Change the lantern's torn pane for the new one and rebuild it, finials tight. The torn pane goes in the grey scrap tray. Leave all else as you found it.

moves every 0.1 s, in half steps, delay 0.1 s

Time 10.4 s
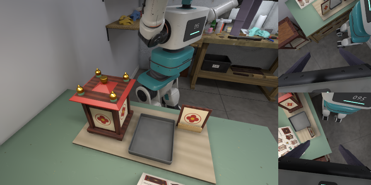C538 R588529379500600501570500571128e516477364 L655538436480595477424499565128e664511518

B500500496
B499500488
B500500479
R502502495 L502502495 B500500470
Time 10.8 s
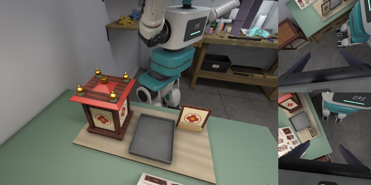C538 R585528378500600500573500569128e512477365 L654538433479595477426500567128e666511514

B501500462
B501500455
R497500499 L499500498 B500500448
B500500441
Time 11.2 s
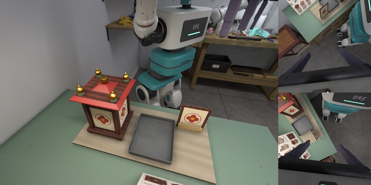C538 R573528373500600500581500558128e500477370 L649538418476595480436500577128e672511497

B500500435
B500500430
B500500426
B500500423
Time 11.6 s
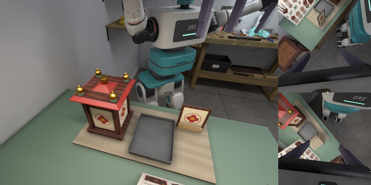C538 R557528369500600500590500543128e486477378 L639538399473595485451500587128e676510477

L499500499 B500500421
B500500419
B500500418
B500500419
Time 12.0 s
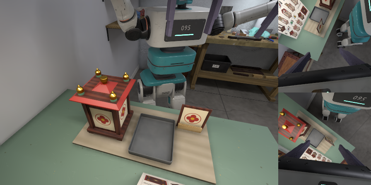C538 R531528369500600500599500517128e464477399 L619538376470595493476500597128e674510436

B500500420
B500500422
B500500426
B500500430
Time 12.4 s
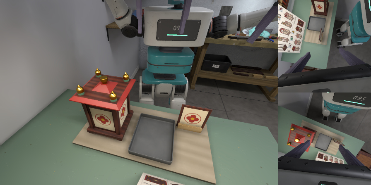C538 R510528375500600500600500493128e451477420 L596538360469595500500500600128e664510406

B500500435
B500500441
L502500500 B500500447
B500500454
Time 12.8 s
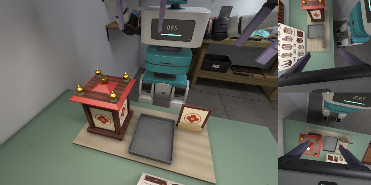C538 R494528383500600500597500475128e445477438 L577538353470595506518500598128e652510385

B500500462
B500500470
R502500498 L502500500 B500500478
B500500486
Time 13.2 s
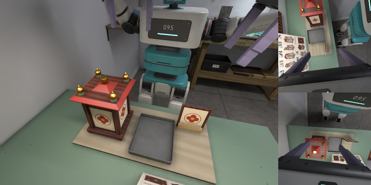C538 R487528388500600500594500466128e443477447 L566538350470595509527500596128e644511375

hold
L502500500
hold
hold
